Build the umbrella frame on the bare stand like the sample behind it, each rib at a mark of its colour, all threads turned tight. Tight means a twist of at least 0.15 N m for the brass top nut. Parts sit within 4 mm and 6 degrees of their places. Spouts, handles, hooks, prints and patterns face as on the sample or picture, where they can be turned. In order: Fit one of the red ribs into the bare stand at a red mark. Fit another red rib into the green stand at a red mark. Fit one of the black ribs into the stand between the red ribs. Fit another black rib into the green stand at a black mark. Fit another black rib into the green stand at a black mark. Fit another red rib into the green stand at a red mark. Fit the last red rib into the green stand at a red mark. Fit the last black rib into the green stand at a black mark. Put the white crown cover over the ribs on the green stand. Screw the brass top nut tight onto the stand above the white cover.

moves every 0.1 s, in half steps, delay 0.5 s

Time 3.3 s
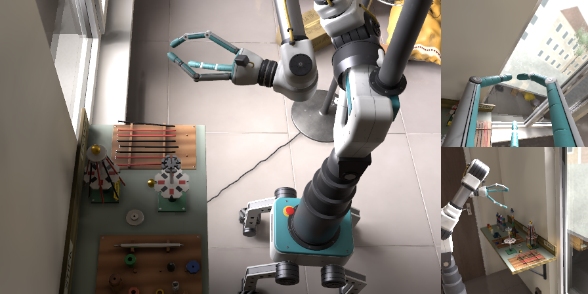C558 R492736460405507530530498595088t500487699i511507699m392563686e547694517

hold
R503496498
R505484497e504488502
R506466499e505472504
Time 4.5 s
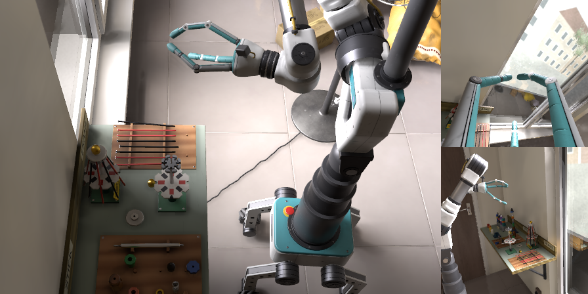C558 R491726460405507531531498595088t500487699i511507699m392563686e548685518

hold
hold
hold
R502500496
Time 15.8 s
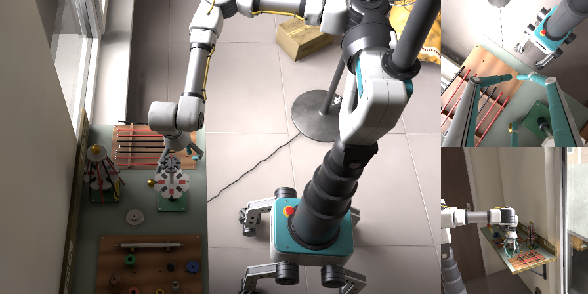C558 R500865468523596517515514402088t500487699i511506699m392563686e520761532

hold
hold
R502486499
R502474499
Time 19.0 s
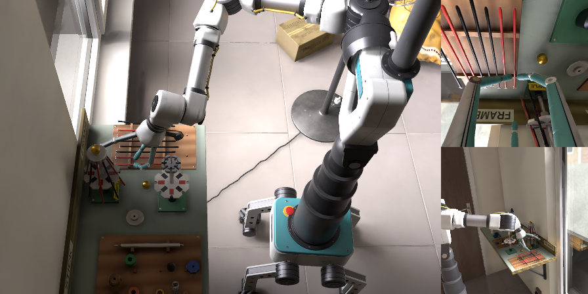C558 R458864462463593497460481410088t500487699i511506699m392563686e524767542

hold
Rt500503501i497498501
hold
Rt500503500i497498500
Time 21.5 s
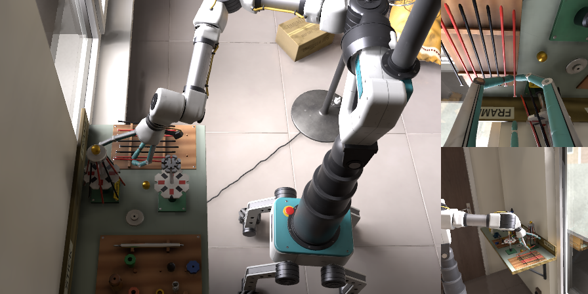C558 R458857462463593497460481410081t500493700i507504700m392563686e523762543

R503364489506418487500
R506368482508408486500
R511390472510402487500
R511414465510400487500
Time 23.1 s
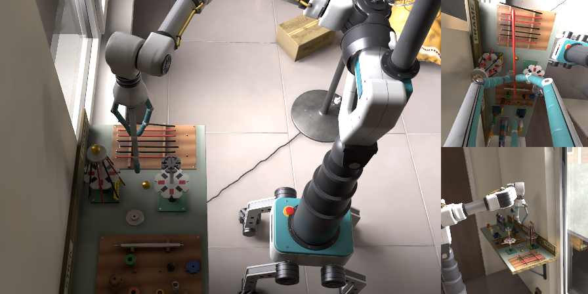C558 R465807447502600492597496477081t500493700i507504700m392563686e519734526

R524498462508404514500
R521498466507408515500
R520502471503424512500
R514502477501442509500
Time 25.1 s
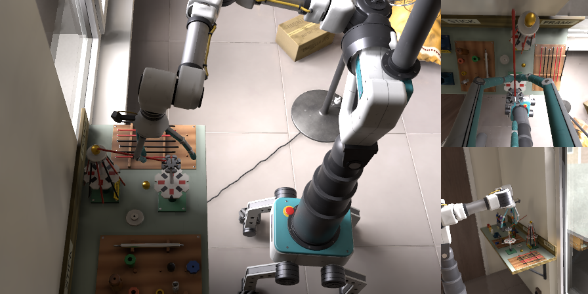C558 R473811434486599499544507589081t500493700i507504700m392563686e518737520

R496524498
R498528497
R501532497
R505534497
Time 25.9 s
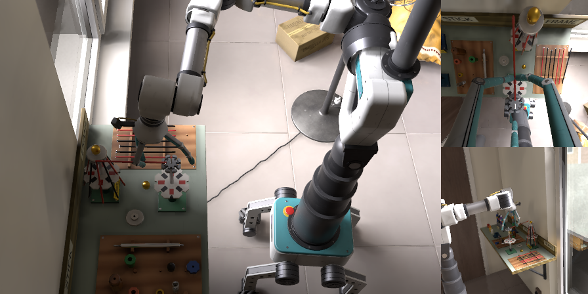C558 R472818434486599499544507590081t500493700i507504700m392563686e517740519

R521528499
R521528504
R523528507
R523530507e501510513
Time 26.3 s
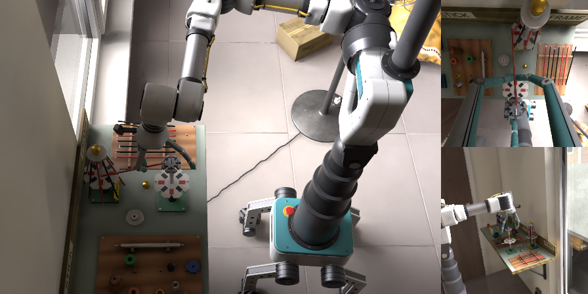C558 R473824433486599499544507589081t500493700i507504700m392563686e517743519

R523528507
R521524504
R517516501
R512508500
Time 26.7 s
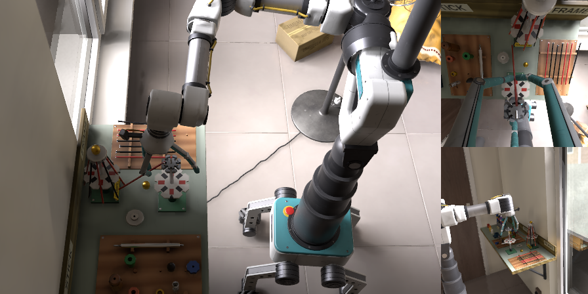C558 R476829433486599499544507590081t500493700i507504700m392563686e517746520

hold
hold
hold
Rt500498499i503502500
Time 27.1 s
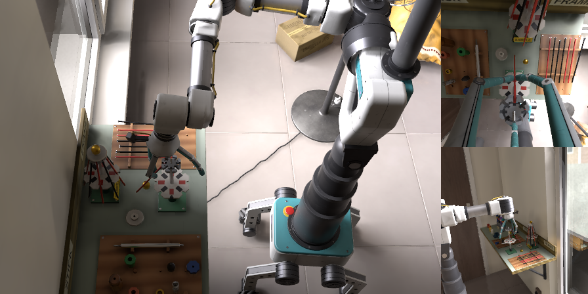C558 R479833434486599499544507590081t500493700i507504700m392563686e517747522

Ri503502499
Rt500498499
Rt500496500i504502500
Rt500495500i502501500
Rt500496501
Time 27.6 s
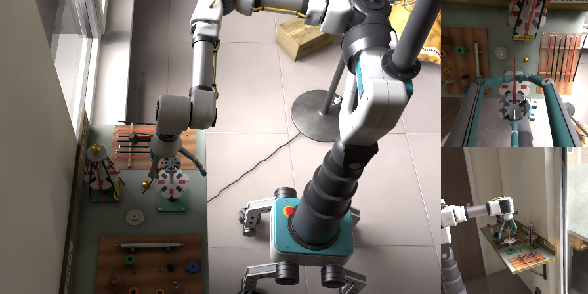C558 R480834435486599499544507590081t500493700i507504700m392563686e517747522

Rt500499501
hold
hold
hold
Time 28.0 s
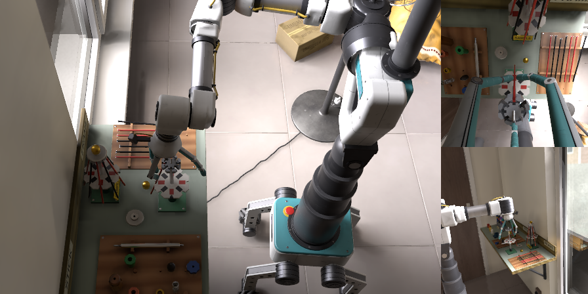C558 R480834435486599499544507590086t500489699i511506700m392563686e517747522

R498492497
R492480498
R480452498499504498500
R469426500501512497500
R468404505500530496500
R474402511500548493500
R478418518498568489500e503458489
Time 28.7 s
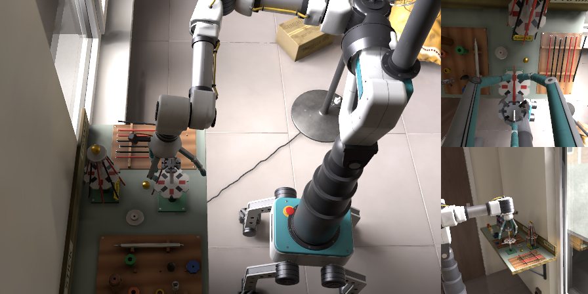C558 R480833435486599499544507590088t500487700i511507700m392563686e517747522

R483444522497580488500e502468492
R483470527496588486500
R485486528494590487500
R484494531492590486500
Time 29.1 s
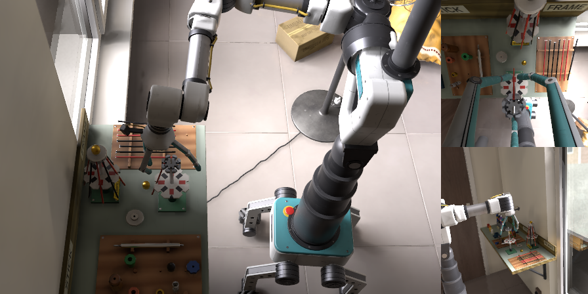C558 R475821435488599500553506585088t500487700i511507700m392563686e517741520

R484498531491590489500e503504528
R485498533489590490500e504504533
R487498532489590493500e506502541
R488498531487592494500e509504553
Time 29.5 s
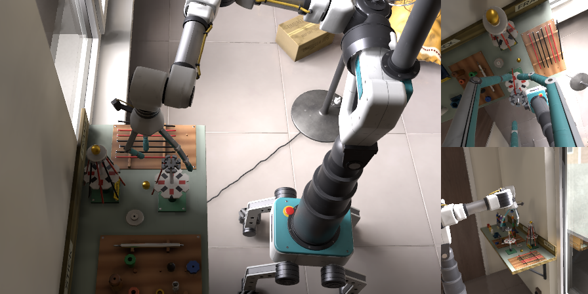C558 R472812440496600502586503551088t500487700i511507700m392563686e518737520

R488498531486592497500e512504558
R488498531485592498500e514504562
R491498531486590499500e516502561
R491500531485590502500e520502563
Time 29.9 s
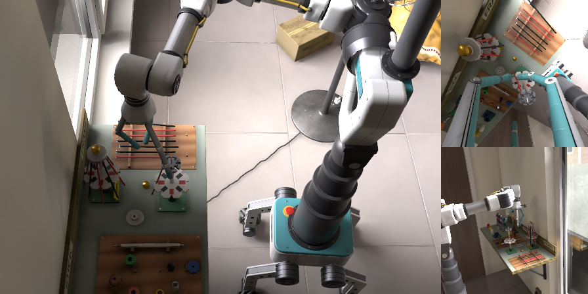C558 R469812445502600496600498500088t500487700i511507700m392563686e519737526

R492498529486590504500e519500558
R492498529485592507500e521496557
R493500528486592508500
R493506528489592509500
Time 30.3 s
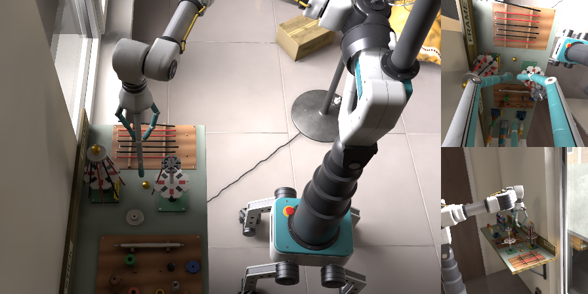C558 R467812450500599487586494449088t500487700i511507700m392563686e521737536

R494516525489590509500
R493540523490590511500
R493568523491590512500
R491596524494584513500e493548497
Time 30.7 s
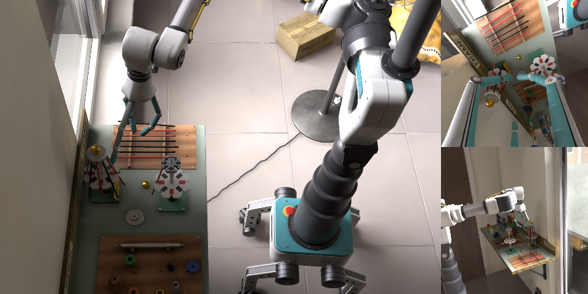C558 R464812455488598482548490413088t500487700i511507700m392563686e525737546

R490612522496574512500
R490620522499552510500
R490624522499532506500
R491626520
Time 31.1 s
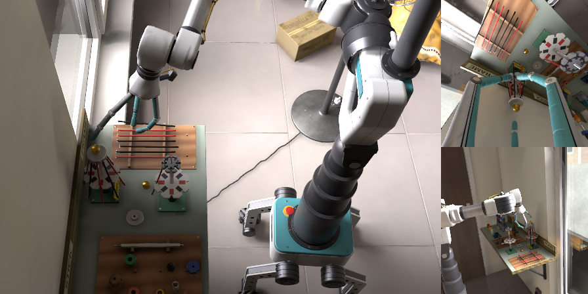C558 R462816460474595486498485401088t500487700i511507700m392563686e526740550

R493624516499506503500e501572494
R496614509
R500598504
R503570501
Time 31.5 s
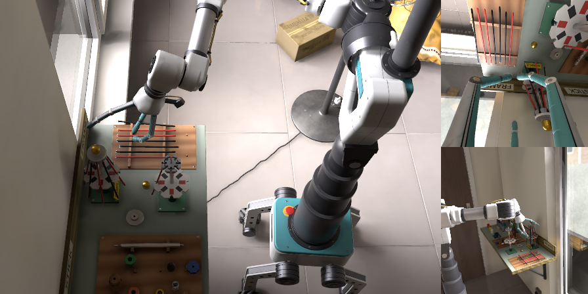C558 R459835465464593497461482410088t500487700i511507700m392563686e525751548

R503542498
hold
hold
hold
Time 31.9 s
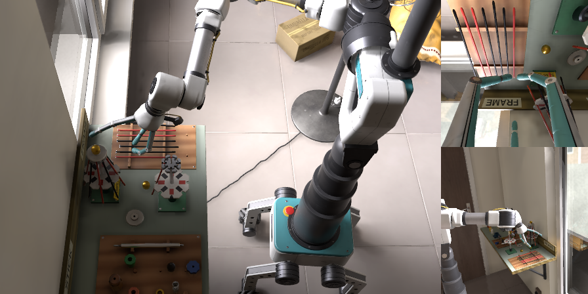C558 R458856468463593498457481412088t500487700i511507700m392563686e525762547

R501508497
R501518494
R501522494
R502518492
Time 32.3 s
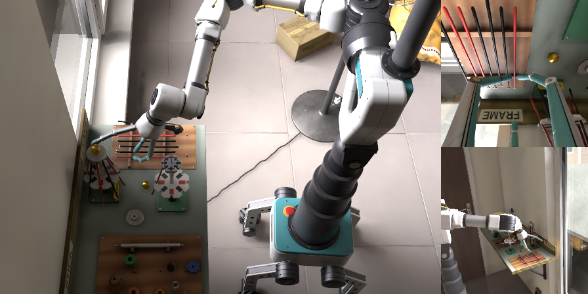C558 R458864468463593498457481412088t500487700i511507700m392563686e525766546

R501510494
hold
hold
hold
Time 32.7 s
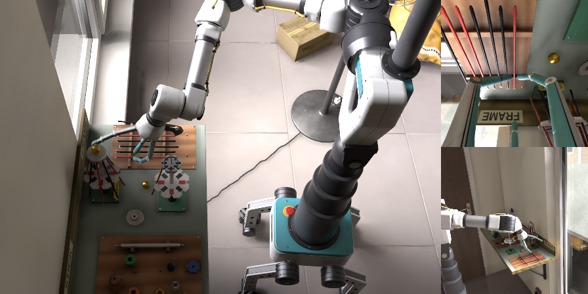C558 R458866468463593498457481412088t500487700i511507700m392563686e525767545

Rt500504500i497498500
hold
Rt500504500i497498500
Rt500504500i496498500
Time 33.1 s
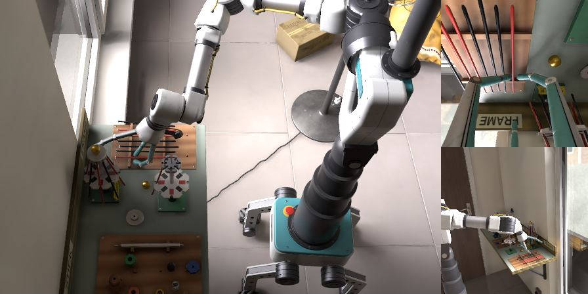C558 R458868467463593498457481412088t500487700i511507700m392563686e525768544

hold
Rt500503499i496498499
Rt500504499i496496499
Rt500505498
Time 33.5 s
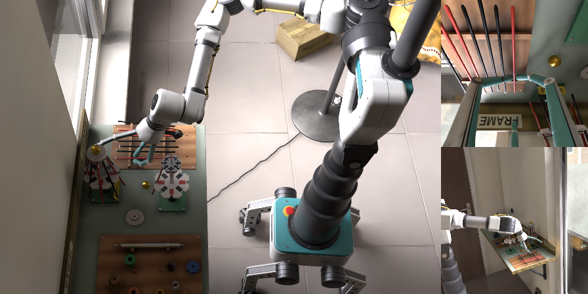C558 R458868467463593498457481412083t500491700i509505700m392563686e525768544

Rt500505498i496494498
Rt500506498i496493497
Ri496492497
hold
hold
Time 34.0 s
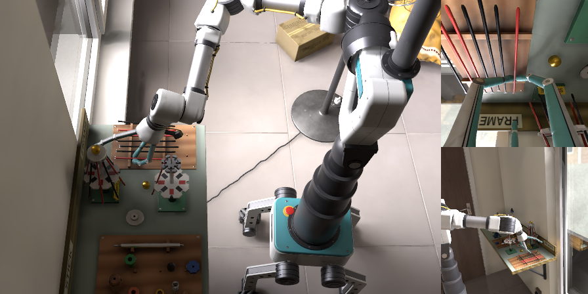C558 R458868467463593498457481412081t500493700i507505700m392563686e525768544

R503492498
R503480498
R502452499e496470505
R502424499e496450512
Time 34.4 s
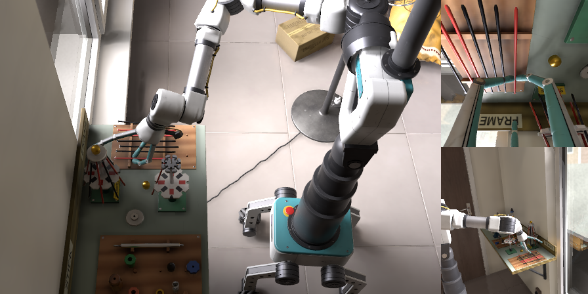C558 R458868467463593498457481412080t500494699i507505700m392563686e525768544

R502396499501492497500
R502376499501482497500
R500364500501460494500
R501362502503440493500
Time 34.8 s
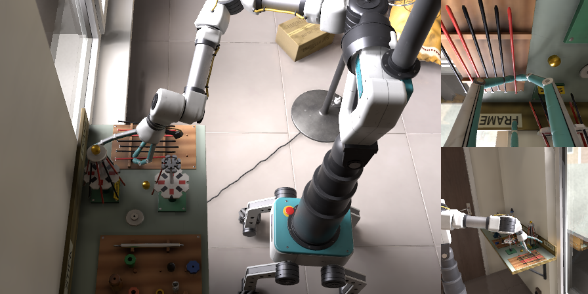C558 R458866467463593498457481412080t500494699i508504700m392563686e525767545

R504362500504424491500e521408539
R512364497504414491500
R531368486505410492500
R554384474506408491500
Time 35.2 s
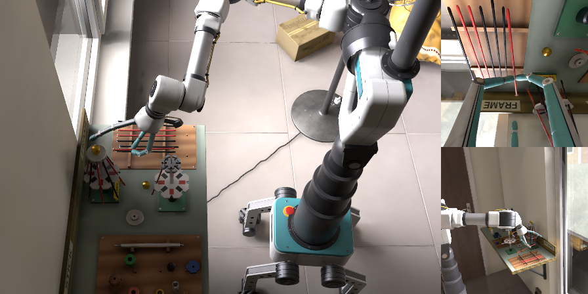C558 R458849467464593496463481409080t500494699i508504700m392563686e525755549

R577414462507408493500
R592444455509408495500
R600472453509410495500e497482488
R598486454510414496500
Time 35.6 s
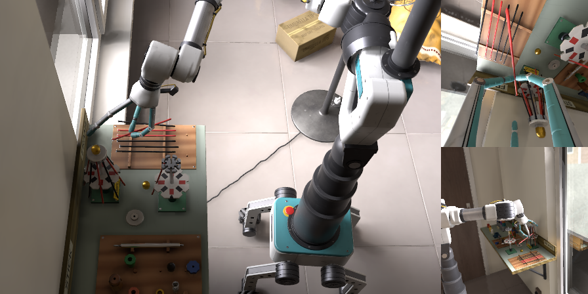C558 R459826467473595484504484401080t500494699i508504700m392563686e529740555

R583496459508428498500
R562500467506446499500
R538508481503468498500
R520516490502484499500
